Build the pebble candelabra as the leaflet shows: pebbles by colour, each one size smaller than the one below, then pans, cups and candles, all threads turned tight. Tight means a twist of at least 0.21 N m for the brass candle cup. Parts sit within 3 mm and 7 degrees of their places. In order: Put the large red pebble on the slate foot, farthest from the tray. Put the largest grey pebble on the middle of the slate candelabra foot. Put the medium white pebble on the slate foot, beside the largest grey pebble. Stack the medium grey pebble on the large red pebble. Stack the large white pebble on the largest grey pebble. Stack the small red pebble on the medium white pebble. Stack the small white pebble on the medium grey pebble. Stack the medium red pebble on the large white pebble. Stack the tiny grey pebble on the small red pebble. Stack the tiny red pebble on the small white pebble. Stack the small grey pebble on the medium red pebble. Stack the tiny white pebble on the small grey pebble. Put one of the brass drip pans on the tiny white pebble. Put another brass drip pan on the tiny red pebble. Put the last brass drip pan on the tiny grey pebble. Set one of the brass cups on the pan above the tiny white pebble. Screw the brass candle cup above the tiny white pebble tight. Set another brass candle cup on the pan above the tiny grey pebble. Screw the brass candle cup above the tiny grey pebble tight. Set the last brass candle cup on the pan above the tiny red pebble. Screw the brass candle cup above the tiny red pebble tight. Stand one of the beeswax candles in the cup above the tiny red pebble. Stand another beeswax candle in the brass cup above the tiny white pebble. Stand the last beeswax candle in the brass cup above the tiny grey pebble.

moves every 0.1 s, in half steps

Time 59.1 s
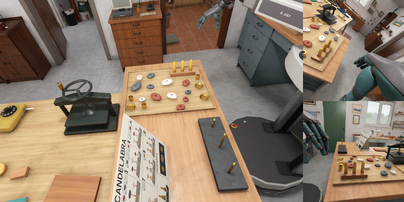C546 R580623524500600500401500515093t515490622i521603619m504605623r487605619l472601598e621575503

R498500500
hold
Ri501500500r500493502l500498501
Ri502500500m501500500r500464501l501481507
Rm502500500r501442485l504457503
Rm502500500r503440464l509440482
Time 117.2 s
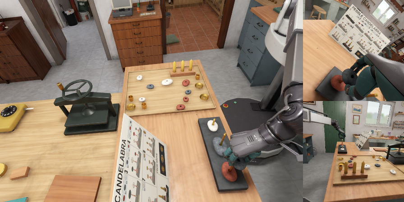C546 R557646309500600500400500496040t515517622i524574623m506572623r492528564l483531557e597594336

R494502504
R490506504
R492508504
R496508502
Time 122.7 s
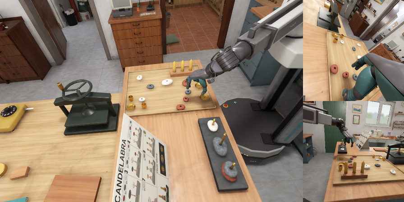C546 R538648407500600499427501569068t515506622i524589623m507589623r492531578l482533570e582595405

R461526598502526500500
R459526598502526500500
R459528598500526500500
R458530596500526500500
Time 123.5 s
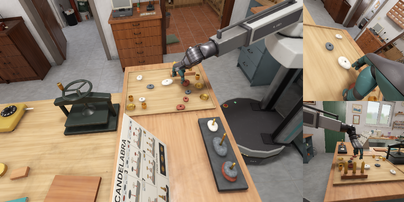C546 R521661448500600500458501591068t515506622i524589623m507589623r492531578l482533570e560606431

R462526584500522502500
R471520565500518502500
R478514547502512500500
R487510529502508500500
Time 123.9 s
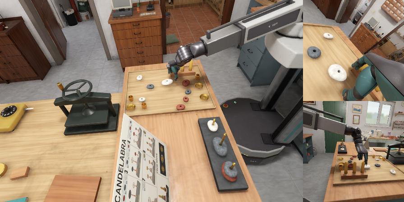C546 R515665461500600500469500595068t515506622i524589623m507589623r492531578l482533570e551610441

R493504516
R498502508
R498500504
hold
hold
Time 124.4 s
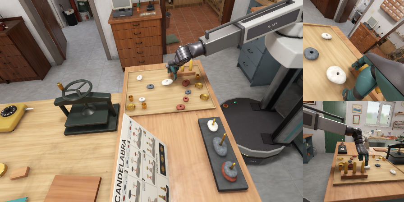C546 R515666462500600500470500595068t515506622i524589623m507589623r492531578l482533570e550610443

hold
R474514495500496500500
R453528488500492500500
R457542488
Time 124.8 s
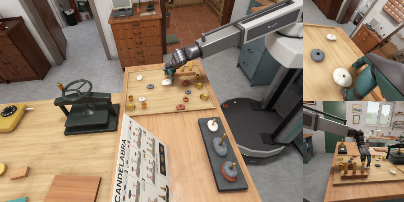C546 R510668460500600500467500594068t515506622i524589623m507589623r492531578l482533570e546613441

R474546495500496500500
R488538499
R496522502
R500510502
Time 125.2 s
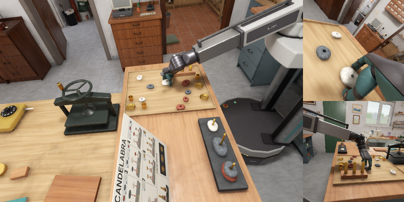C546 R506676459500600500466500594068t515506622i524589623m507589623r492531578l482533570e542620441

hold
R500500502
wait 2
R500500502t500504499i500499500m500497499
Rt500507499i500495500m500494499
Rt500510500i500492500m500491500
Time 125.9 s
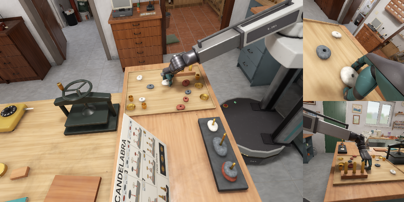C546 R506677459500600500465500594059t515511622i524585623m506585623r492531578l482533570e543620441

Rt500509500i500490500m500489500
Rt500507500i500490500m500490500
Rt500502500i500501500m500495500
Rt500503499i499498500m500497499r500500499l501500500
Rt501514497i499493499m499493498r500499496l501499497
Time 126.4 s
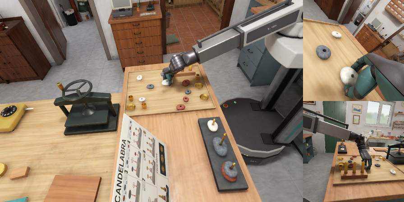C546 R506677459500600500465500594048t515515622i524580623m507577623r492531578l482532570e543620441

Rt502522495i499487499m499488497l502499496
Rr500499496
R500486502t502525494i499484498m500485496r500499496l502500496
R500464502r500499496l501499496
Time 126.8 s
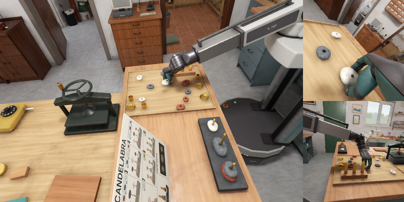C546 R506675459500600500465500594045t515516622i524577623m506576623r492530573l483531564e543619441

R504442492498496500500r500499496l501499496
R511426474498492500500t502526493r500499496l501499496
R520428449500484500500i498487499r500499496l501500496
R529444425500478500500r500499496
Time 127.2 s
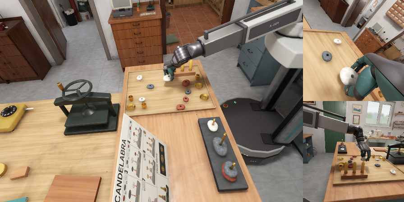C546 R509662453500600500460500591045t515516622i524577623m506575623r492529569l484530560e547608437

R536458412500474500500r500499496l500500498
R536462408500472500500
R536464408500472500500i499486498r500500497l500501499
R536464410498472500500
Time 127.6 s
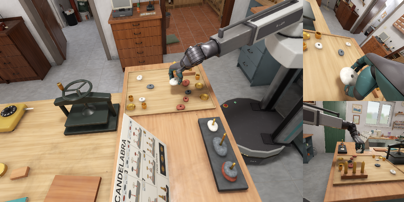C546 R517653431499600501440499580045t515516622i524577623m506575623r492528565l483531557e558600423

R536466408498472498500t502524494m500487497
R536466408498472498500t502526493r499501498
R536468406498472500500
R538470406498472500500
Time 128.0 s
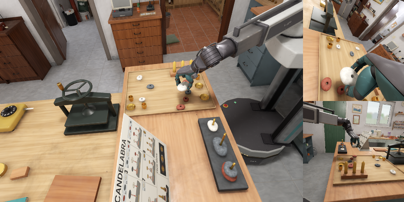C546 R526646411500600500425500566045t515516622i524577623m507575623r492529564l483531556e569594410

R538474408500472500500
R536476406500472500500
R536480404498470500500
R536482406498470498500
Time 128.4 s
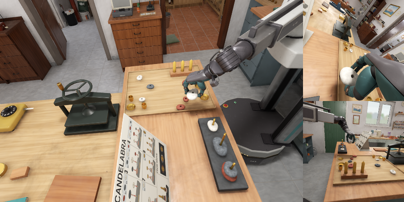C546 R534641390499600500413499548045t515516622i524577623m507575623r492529564l483531556e578590397

R538484404498470498500
R538486404498472500500
R538488404498472500500
R536490404498470500500
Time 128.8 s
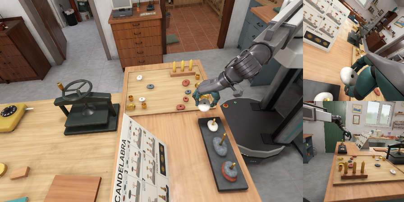C546 R543639369500600500404500529045t515516622i524577623m507575623r492529564l483531556e587588384

R536492404498470500500
R536494404498470500500
R536494406498472498500
R536494410498472498500
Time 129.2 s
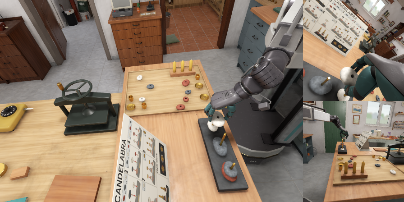C546 R551638348500600500400500508045t515516622i524577623m507575623r492529564l483531556e593587371

R530496423498476500500
R521496445498482500500
R511500468500490500500
R503504488
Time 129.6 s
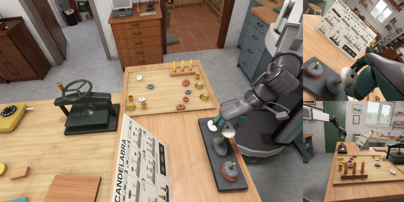C546 R555638337500600501400500497045t515516622i524577623m507575623r492529564l483531556e597586363

R500506498
hold
R498498502498500500500
hold
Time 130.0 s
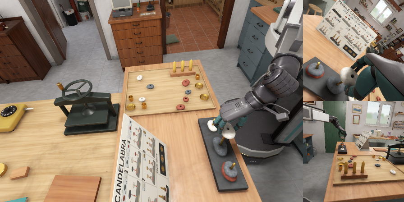C546 R555638337499600500400499496045t515516622i524577623m507575623r492529564l483531556e597587363

hold
Rt503526493
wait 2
R500506504
R502512504
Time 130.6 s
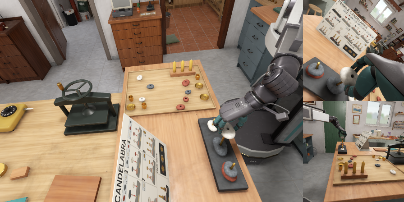C546 R555639337500600500400500497045t515516622i524577623m507575623r492529564l483531556e597588363

R500512504
R498508504
R496506504
R496506502
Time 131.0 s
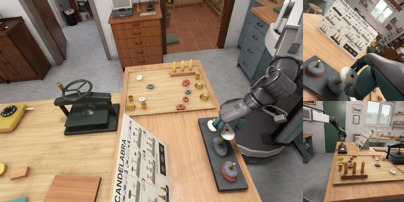C546 R555641337500600500400500497045t515516622i524577623m507575623r492529564l483531556e597590363

R498504502
R498502502
hold
hold
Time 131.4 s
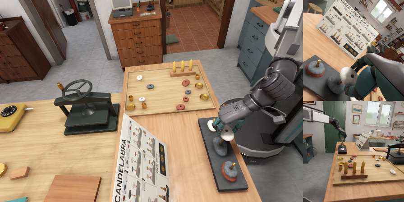C546 R555642337500600500400500497045t515516622i524577623m507575623r492529564l483531556e597591363

hold
R498502504
R498506502
hold
R500502502
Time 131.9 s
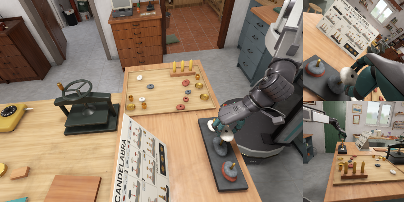C546 R555643337500600500400500497045t515516622i524577623m507575623r492529564l483531556e597591363

hold
hold
R498518502
R498540502
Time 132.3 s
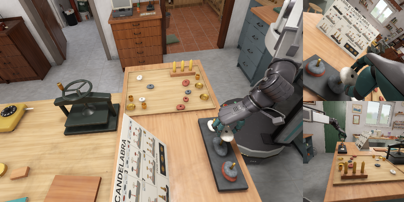C546 R555645337500600500400499496045t516516622i524577623m507575623r492529564l483531556e597593363

R498556502
R498560502
R500558502
R500552502
